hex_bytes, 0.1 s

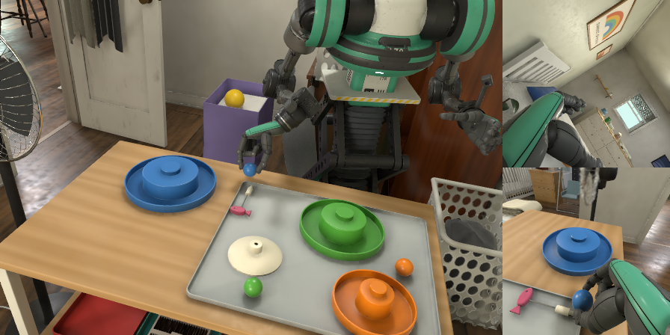R 37 591 932, -16 87 -47, -94 0 33, 19, tips 15 22 124, 15 69 126, 7 44 68, -10 42 60, -22 41 54. L 520 396 853, -85 -17 -49, -51 4 86, 96, tips 15 12 123, 21 -106 124, 4 -106 125, -13 -107 122, -28 -104 102. Base. Camera 655, 4 54 84, 100 -7 0

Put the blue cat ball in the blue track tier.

7ED9387F6795801894F61800800800800800800800800800800800800800800800800800800800800800000800800800800800800800800800800800800800800800800800800
